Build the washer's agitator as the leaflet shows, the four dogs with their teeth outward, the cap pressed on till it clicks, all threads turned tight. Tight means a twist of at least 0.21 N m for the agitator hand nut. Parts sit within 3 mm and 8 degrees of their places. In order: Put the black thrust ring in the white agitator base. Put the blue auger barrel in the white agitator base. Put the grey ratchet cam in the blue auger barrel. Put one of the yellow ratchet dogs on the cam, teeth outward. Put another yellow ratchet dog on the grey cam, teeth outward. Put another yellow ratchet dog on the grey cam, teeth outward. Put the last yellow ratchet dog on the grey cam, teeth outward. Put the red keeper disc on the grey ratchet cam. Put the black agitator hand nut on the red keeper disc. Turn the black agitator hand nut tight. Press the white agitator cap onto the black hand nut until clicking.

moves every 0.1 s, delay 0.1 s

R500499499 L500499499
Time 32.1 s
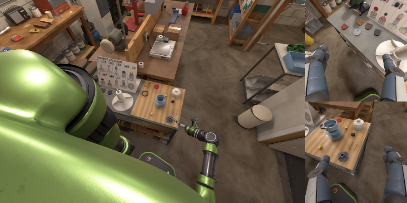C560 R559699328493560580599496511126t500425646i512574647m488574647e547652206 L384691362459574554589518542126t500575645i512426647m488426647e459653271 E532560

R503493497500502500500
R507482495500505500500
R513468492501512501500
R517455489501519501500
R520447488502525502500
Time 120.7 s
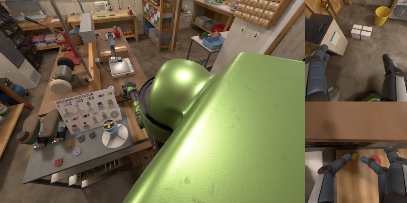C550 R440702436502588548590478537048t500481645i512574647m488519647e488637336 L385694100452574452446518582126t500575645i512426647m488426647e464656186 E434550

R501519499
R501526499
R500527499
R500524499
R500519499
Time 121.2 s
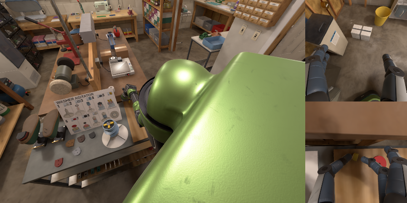C550 R440711436502588548590478537048t500481645i512574647m488519647e487636338 L385694100452574452446518582126t500575645i512426647m488426647e464656186 E434550

R501512498
R501505499
hold
hold
hold
Rt500502501m500498501
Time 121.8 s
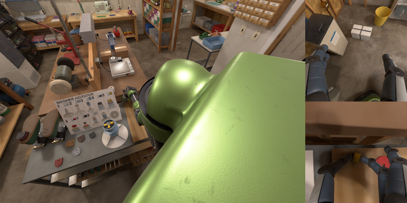C550 R440715436501588548590478537048t500482646i512574647m488518647e486635340 L385694100452574452446518582126t500575645i512426647m488426647e464656186 E434550

hold
Rt500502501m500498500
Rt500504500m500496499
Rt500504499
Rt500504499m500497500
Rm500497500
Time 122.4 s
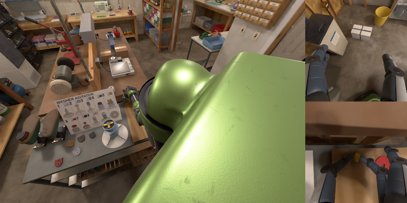C550 R440715436501588548590478537041t500486646i512574647m488514647e486635340 L385694100452574452446518582126t500575645i512426647m488426647e464656186 E434550

Rm500497500
Rt500502500m500496499
Rm500495498
Rt500503499
hold
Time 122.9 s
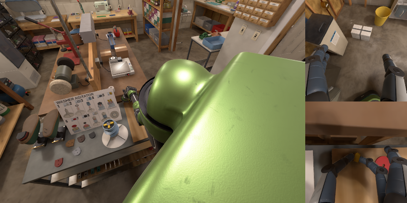C550 R440715436502588548590478537039t500487646i512574647m488513647e486635340 L385694100452574452446518582126t500575645i512426647m488426647e464656186 E434550

Rt500504498
hold
R501491498
R502478497
R502461490500498500500
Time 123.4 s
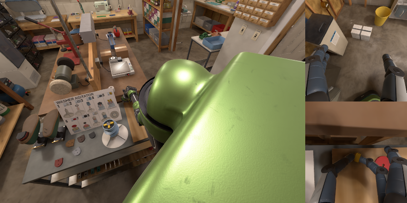C550 R440714435501588548590478537038t500488645i512574647m488513647e486635339 L385694100452574452446518582126t500575645i512426647m488426647e464656186 E434550

R503446480500497500500
R502436467500495500500
R500433454500493500500
R497435444500492500500
R495440437499491500500
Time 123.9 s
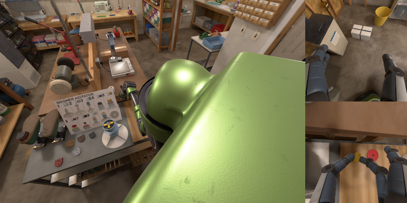C550 R440692425498587548588478543038t500488645i512574647m488513647e490643328 L385694100452574452446518582126t500575645i512426647m488426647e464656186 E434550

R493445432499490500500
R491450429499489500500
R489454426500489500500
R487458424500489500500
R485461422499490500500
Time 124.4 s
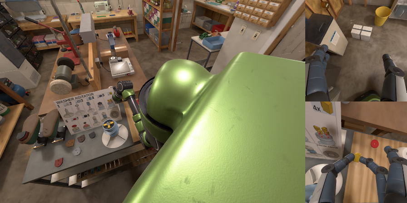C550 R436670397491587548581478555038t500488645i512574647m488513647e494650313 L385694100452574452446518582126t500575645i512426647m488426647e464656186 E434550

R482465421499490499500
R480471421499490499500
R478477423499491500500
R476487431499492500500
R475498442499494500500
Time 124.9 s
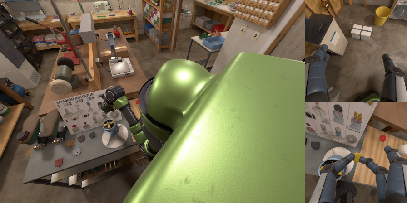C550 R428658366486587546573478565038t500488645i512574647m488513647e496654301 L385694100452574452446518582126t500575645i512426647m488426647e464656186 E434550

R476508460
R480517480499497500500
R485517494
R492512500
hold
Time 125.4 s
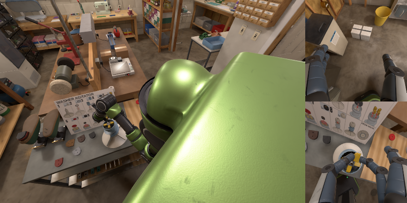C550 R419662354484588545569478568038t500488645i512574647m488513647e497655295 L385694100452574452446518582126t500575645i512426647m488426647e464656186 E434550

hold
hold
R501507500500501498500
R501514500499502495500
R501519499499502495500
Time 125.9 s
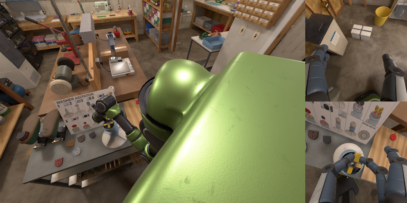C550 R418664354486588545569477568038t500488645i512574647m488513647e497655295 L385694100452574452446518582126t500575645i512426647m488426647e464656186 E434550

R501519499499501496500
R502516499500501498500
R502513499
R502510499
R501508499500501500500
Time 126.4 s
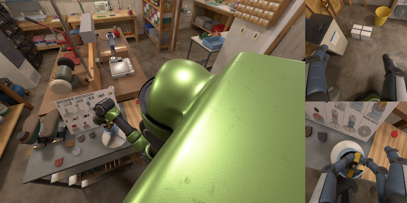C550 R419671354490589544569475567038t500488645i512574647m488513647e498655294 L385694100452574452446518582126t500575645i512426647m488426647e464656186 E434550

R501506500500503500500
R501506500500504500500
R501504500500504500500
hold
hold
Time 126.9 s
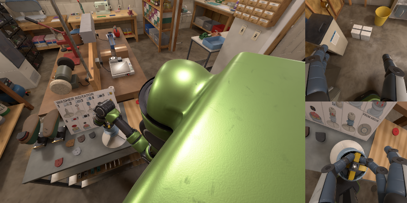C550 R419673354492589545572474564038t500488645i512574647m488513647e499655293 L385694100452574452446518582126t500575645i512426647m488426647e464656186 E434550

hold
hold
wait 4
Rt500498499m500502500
hold
Rt500498499
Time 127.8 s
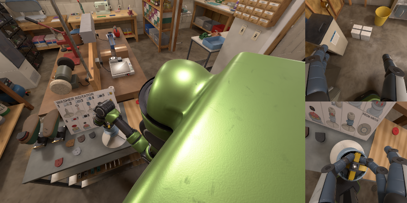C550 R419673354492589545572474564039t500488645i512574647m488514647e499655293 L385694100452574452446518582126t500575645i512426647m488426647e464656186 E434550

Rt500497500m500501500
Rt500496501
Rt500497501m500499500
Rt500496502m500499500
hold
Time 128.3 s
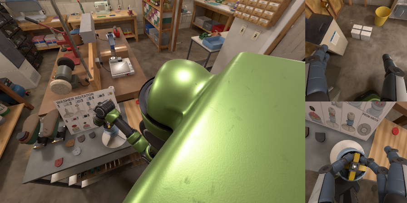C550 R419673354492589545572474564044t500484645i512574647m488515647e499655293 L385694100452574452446518582126t500575645i512426647m488426647e464656186 E434550

R501500500
hold
Rt500500499
Rt500501499
Rt500502499
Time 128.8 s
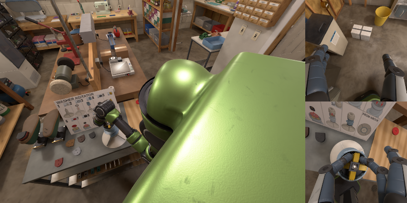C550 R419673354492589545572475564045t500482646i512574647m488515647e498655293 L385694100452574452446518582126t500575645i512426647m488426647e464656186 E434550

Rt500503499
hold
hold
R502488500t500475501i500467501m500524499
R503477503501501501500t500474501i500469501m500525499
